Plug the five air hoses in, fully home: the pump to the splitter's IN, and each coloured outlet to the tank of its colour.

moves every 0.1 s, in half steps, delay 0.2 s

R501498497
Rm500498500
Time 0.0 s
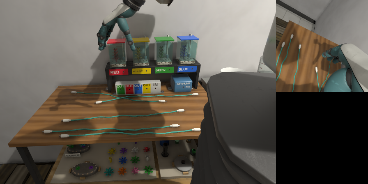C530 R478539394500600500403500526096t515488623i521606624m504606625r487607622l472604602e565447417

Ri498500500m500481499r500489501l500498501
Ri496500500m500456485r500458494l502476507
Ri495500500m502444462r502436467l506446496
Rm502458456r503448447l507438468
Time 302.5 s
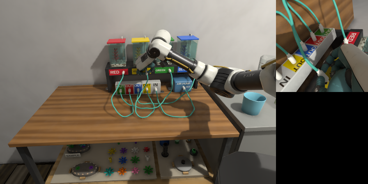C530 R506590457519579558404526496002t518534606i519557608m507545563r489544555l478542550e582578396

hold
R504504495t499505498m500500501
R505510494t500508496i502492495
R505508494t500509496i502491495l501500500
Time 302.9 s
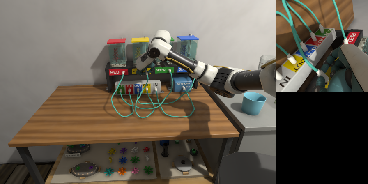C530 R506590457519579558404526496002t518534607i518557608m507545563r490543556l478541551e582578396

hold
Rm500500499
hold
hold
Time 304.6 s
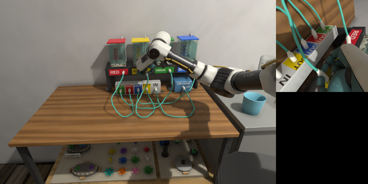C530 R507592459519580558404526496001t518535606i518557608m507545563r490543556l478541551e582578396

R503496505t500513493i503485490
R502494503502500499500t500512494i503487491
R501492502t500511495i503488492
R501490502t499510496i502488493
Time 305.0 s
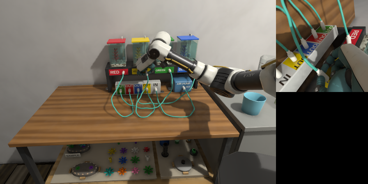C530 R507593460519580557404526496001t518535606i519557608m507545563r490543556l478541551e582578396

R501488502t499509496i502489493
R502486499
hold
R501486502
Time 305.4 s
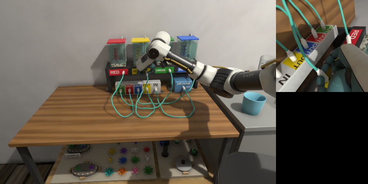C530 R507592460519579558404527496001t519535606i518557608m507545563r490543556l478541551e581578396

R501486502
R501486502t498509496
Rt498509496
Ri502490494
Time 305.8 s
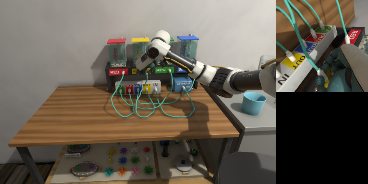C530 R507591460519579558404527496001t519535607i518557608m507545563r490543556l478541551e580578396

hold
hold
Rt499516491i503484489m500500501r500499501
Rt501524484i505478482
R503494501t501525483i505477481
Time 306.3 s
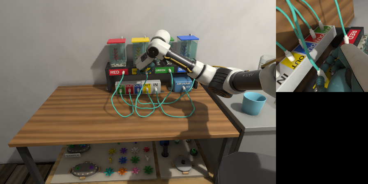C530 R506591460519579558404527496002t519534607i519557608m507545563r490543556l478541551e580578396

R503496501i505476481r500500499
R503494501m500500499r500501499
R501492502t501525482
R502490503500494500500
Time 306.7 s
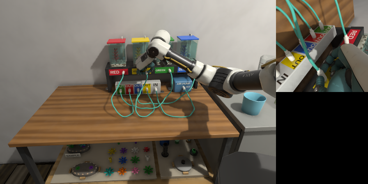C530 R507591460519579558404527496001t519535607i519557608m507545564r490542556l478541551e580578396

R503488508503490501500
R504488509503486501500
R505488511506486501500
R505488511504486502500
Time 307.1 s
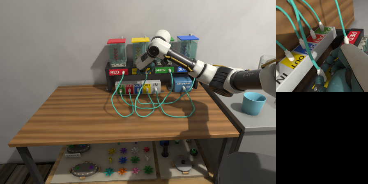C530 R506591460517579559404527491001t521535607i519557608m507545563r490543556l478541551e581577397

R505488514504486502500
R506488515503486501500
R506488515504488499500
R505490514504492499500t498525482i505477483
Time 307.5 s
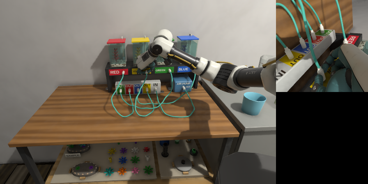C530 R506590461510579561405526482000t523536607i519557607m507545563r490543556l478541551e585575398

hold
hold
hold
hold
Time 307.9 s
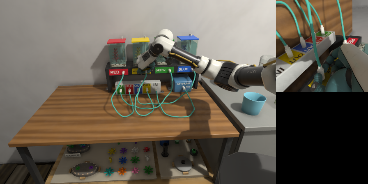C530 R506590462507578562406526478000t526537606i519557607m507545563r490543556l478541551e586573399

R507492510
R508492512
R508494512
R509494513
hold
R510494515
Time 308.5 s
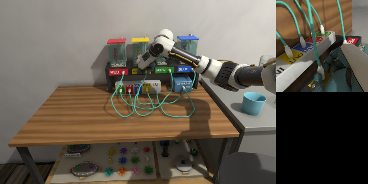C530 R506590462507578562406526478000t526538606i519558607m507545563r490543556l478541551e586573399

hold
hold
R509492516
hold
hold
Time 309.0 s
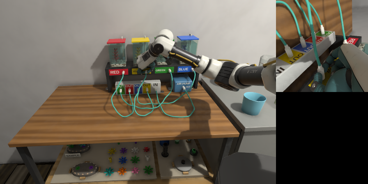C530 R506590462507578562406526477000t526538606i519558607m507545563r490543556l478541551e586573399

hold
R512494514t496525480i506473479
Rt496526479
R514496513
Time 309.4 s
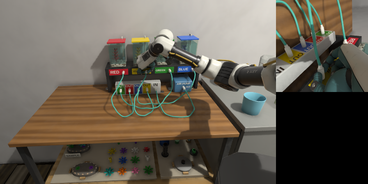C530 R506590462507578562406526477000t526538606i519558607m507545563r490543556l478541551e586573399

R512496511i507472478
R512496511
R512496511
Rt496522481
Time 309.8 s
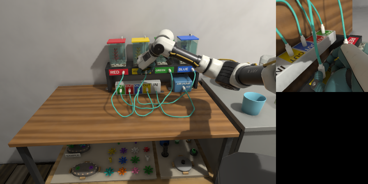C530 R506590462507578563406526477000t526541605i518560607m507545563r490543556l478541551e588572399

R511494512
R509494513
hold
hold
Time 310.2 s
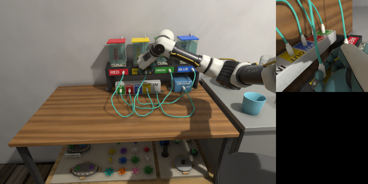C530 R507590462506578563406526477000t526542604i518561607m507545563r490543556l478541551e588572400

R507494507
R506494501t496520483i507471481
R503494498
R503494493t495519484i506472482
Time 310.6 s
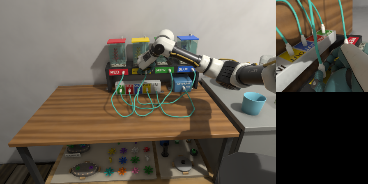C530 R507590462507577563406526478000t526542604i518561607m507545563r490543556l478541551e588572399

R505494494
hold
R506494501
R506494505
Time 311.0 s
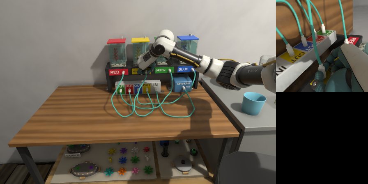C530 R507591462507578563406526478000t525541605i518561607m507545563r490543556l478541551e589572400

R506492508
R508492512t497519484i506473482
R507492514
R509492516
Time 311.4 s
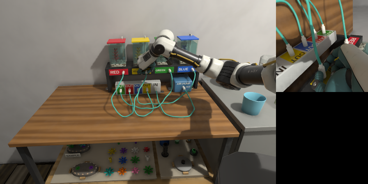C530 R507591462507578562406526478000t526541605i518561607m507545563r490543556l478541551e588572399

hold
hold
R508492512500496500500
R507492507498490501500
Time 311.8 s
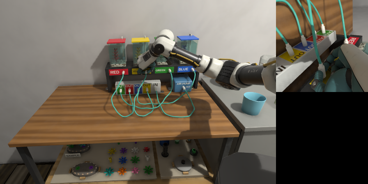C530 R507590462507578562406526477000t526541604i518561607m507545563r490543556l478541551e588572399

R507492507497488499500
R506492505497488499500
R506492505497486499500
R506492505497486499500
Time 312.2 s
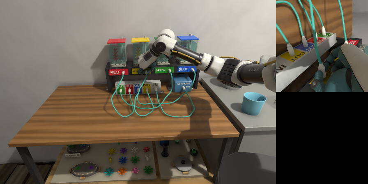C530 R507590462502579561408526471000t527541604i518560607m507545563r490543556l478541551e589570400

R506492508498490501500
R505492511500494500500
R506492513
R505492514
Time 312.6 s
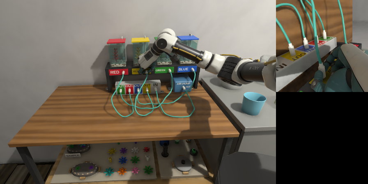C530 R507590462497580560411525463000t527541604i518560607m507545563r490543556l478541551e590568401

R506494513500500500500
R506494513
hold
hold
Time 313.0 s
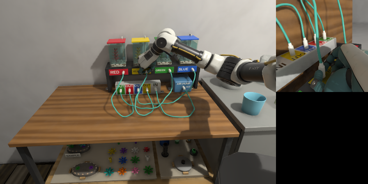C530 R506590463496581559411525461000t528542604i518560607m507545563r490543556l478541551e589568401

R505494507504508499500t497510494i503485493
R502496503506514501500t500499500i500499500
R502496499507520500500t500498500i500502500
R501498494507522500500t500496500i500504500
R500500486506522501500t500496501
